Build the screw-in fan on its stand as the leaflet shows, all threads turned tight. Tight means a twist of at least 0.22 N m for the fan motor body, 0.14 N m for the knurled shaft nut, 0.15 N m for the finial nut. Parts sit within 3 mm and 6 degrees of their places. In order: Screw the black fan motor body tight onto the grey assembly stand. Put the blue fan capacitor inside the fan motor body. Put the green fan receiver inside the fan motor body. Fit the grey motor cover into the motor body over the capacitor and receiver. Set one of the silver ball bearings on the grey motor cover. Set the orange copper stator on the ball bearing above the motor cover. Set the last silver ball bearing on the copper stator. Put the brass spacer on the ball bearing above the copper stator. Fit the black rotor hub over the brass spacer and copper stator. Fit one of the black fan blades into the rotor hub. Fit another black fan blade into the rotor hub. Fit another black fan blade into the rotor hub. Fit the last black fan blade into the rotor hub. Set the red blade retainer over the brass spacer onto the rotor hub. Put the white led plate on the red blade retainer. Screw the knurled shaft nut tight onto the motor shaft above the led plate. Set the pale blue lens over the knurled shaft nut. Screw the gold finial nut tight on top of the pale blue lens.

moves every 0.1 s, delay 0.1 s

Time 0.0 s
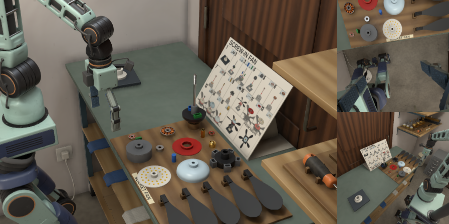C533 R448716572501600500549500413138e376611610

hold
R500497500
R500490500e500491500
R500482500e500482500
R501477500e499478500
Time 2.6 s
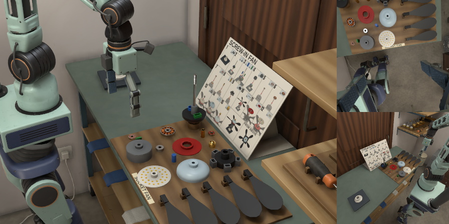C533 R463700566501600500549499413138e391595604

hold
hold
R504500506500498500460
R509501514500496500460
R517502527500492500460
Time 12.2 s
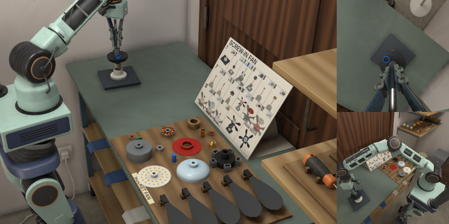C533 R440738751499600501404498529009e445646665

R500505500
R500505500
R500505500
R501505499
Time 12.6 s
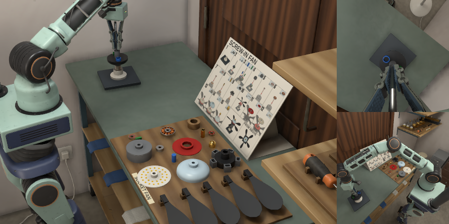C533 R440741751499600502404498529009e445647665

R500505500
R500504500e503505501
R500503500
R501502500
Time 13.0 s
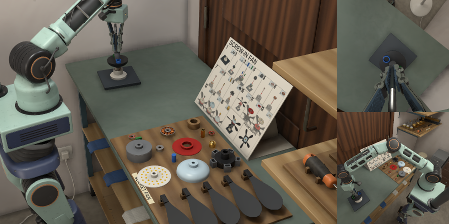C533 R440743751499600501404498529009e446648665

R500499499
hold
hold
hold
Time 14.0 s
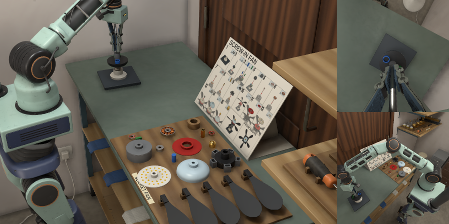C533 R440744751499600501416499554009e445648666

R500500500499555499500
R500500500500554499500
R500500500500554499500
R500500500500555499500
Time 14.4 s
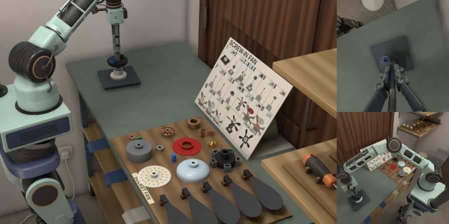C533 R440744751500600501484499599009e440644668

R500500500500555499500
R500500500500555499500e491495503
R500500500500554499500
R500499500500554500500
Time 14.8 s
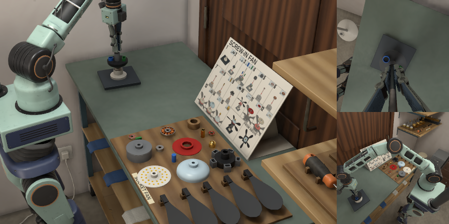C533 R440744751500600500563500578009e435641669

R500499500500554499500
R500499500500555499500
R500499500501555499500
R500499500501556499500
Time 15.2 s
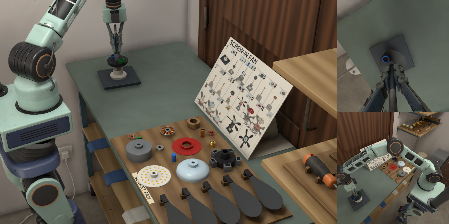C533 R440744751500600500600500506009e429638671

R500499500500555499500
R500499500500555499500
R500499500500554499500
R500499500500556499500
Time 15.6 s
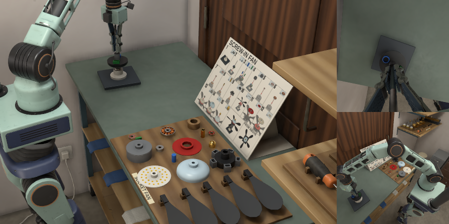C533 R439744751500600500571500430009e423636673

R500500500500555499500
R500500500500555499500
R500500500500556498500
R500500500500555498500
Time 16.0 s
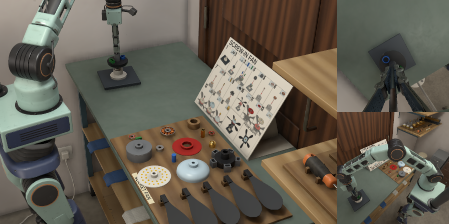C533 R439744751499600500495500400009e417636675

R500499500500554499500
R500499499500554499500
R500499499500554499500
R500499499500555499500
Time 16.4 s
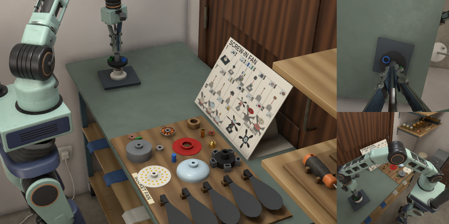C533 R440745751500600500423500436009e411635677

R500499499500555499500
R500499499500554499500
R500499499500547499500
R500499499500527499500
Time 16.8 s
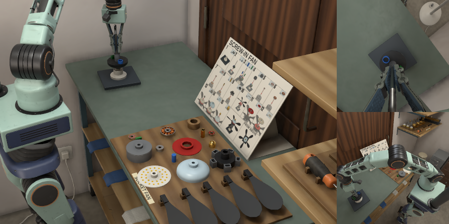C533 R440745751500600500401500513009e405637679

hold
hold
R500500499500500500527
hold
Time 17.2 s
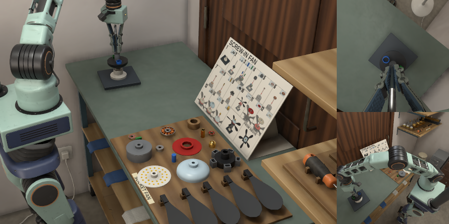C533 R440745751500600500404500528009e403637680

hold
R499500500500500500500
hold
hold
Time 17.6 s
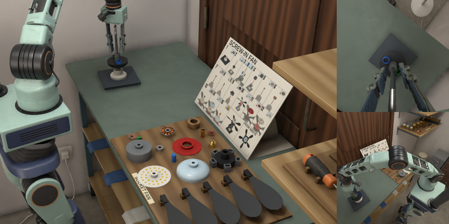C533 R440745751500600500404500529036e403637679

R500500501500499500500
R500500500500483500500
R500501500500461500500
R501501500500449500500e517498495
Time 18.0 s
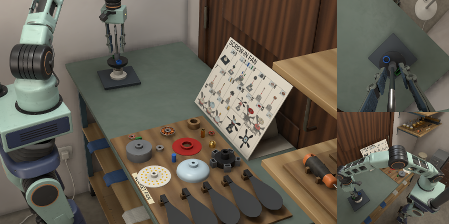C533 R439745751500600500401500510036e404637679

R501501500500447501500
R501501500500446501500
R499502500500446500500
R499502500500445500500
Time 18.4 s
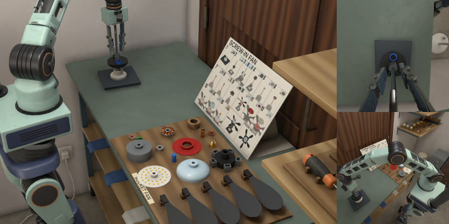C533 R440745751500600500424500435036e411636677

R500502500500445500500
R501501500500446501500
R500502500500447501500
R500502500500446500500
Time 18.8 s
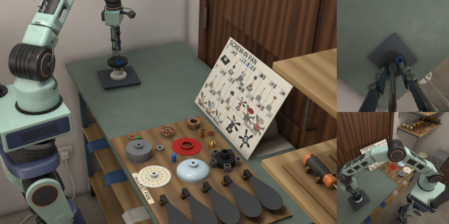C533 R440746751500600500496500400036e416636675

R500502500500445500500
R500501500500446500500
R501501500500446500500
R500501500499446500500
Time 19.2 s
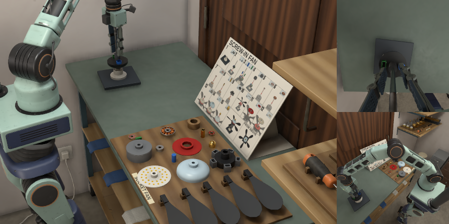C533 R440747751500600501571500429036e422637674

R500501500499446500500
R500502500500446501500
R500502499500446501500
R500501500500463500500
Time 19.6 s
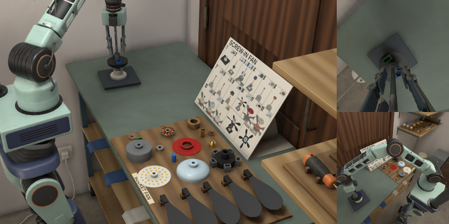C533 R440747751500600500600500505036e428639672

R500500501500485500500
R500500500
hold
R500500500500501500464
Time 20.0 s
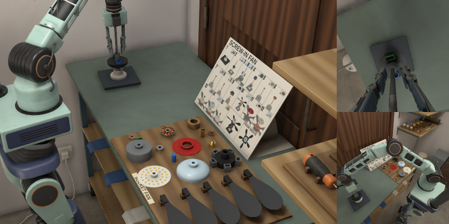C533 R440747751500600500596500528036e430640671

hold
hold
hold
hold
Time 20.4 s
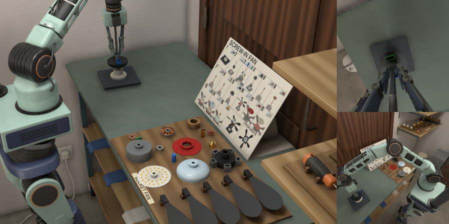C533 R440747751500600500596500527023e430640671

hold
hold
R500501500500516500500
R500501500500539500500e494498502
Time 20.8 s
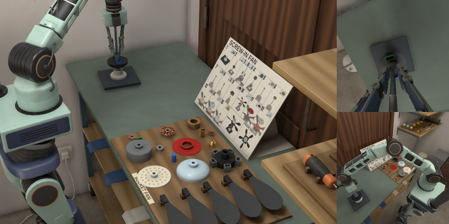C533 R440747751500600500597500524023e430640671

R500501500500551500500
R500501500500554500500
R500501500500554500500
R500501499500553499500
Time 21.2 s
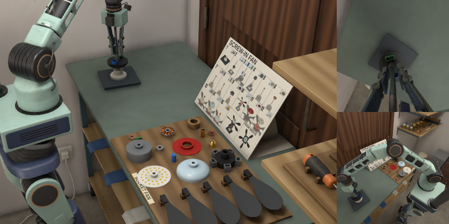C533 R440747751499600500587501450023e426638673

R500502499500553499500
R500502499500554500500
R500502499500555500500
R500502499499555500500
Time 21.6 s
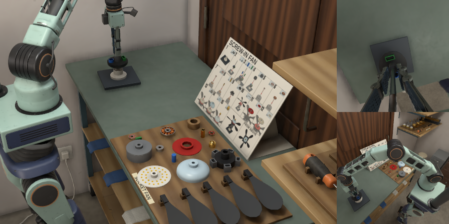C533 R440748751499600501522501403023e420637675

R500502499499554499500
R500502499499554499500
R500502498499553499500
R500502498499553500500
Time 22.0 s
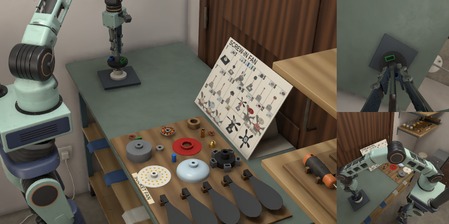C533 R440748751500600501444500417023e413637677

R500502498499545500500
R499502498499532500500
R499502498499525500500
R499502498499523500500
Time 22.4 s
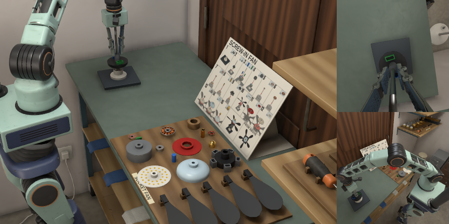C533 R440748751500600501407500463023e409637678

R499502498499517500500
R499502499
hold
hold
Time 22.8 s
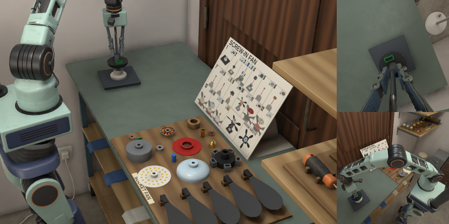C533 R440748751500600501402500482023e407637679

R499501499499501500515
hold
R499501500
hold
R500498500
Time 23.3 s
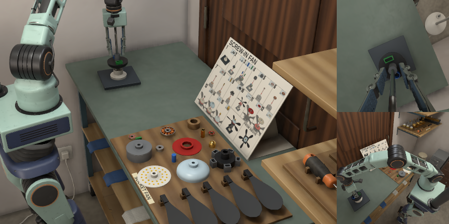C533 R439748750500600500402500482038e407638679

R500490500
R500479500
R500467500
R500459500
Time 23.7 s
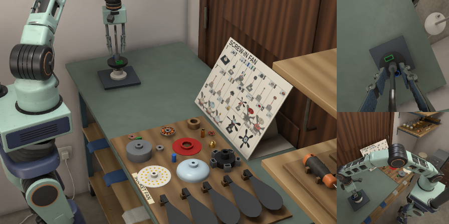C533 R440744750500600500402500482038e406636678

R500456499
R500456499500500500500
R500455500
R503462494500499500500
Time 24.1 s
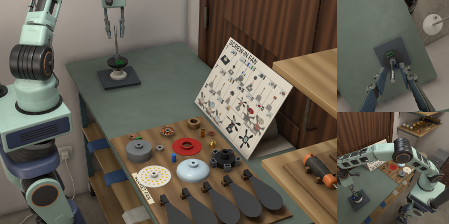C533 R439725750500600500402500482038e405629673

R511483473500498500500
R519502454500497501500e507471469
R522512445501496501500
R523516443501495500500
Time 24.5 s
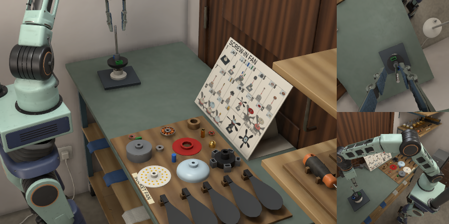C533 R444716739500600501402500480038e406619664

R523517442501495500500
R524516442501496501500
R524517441500496501500
R523517442500496500500
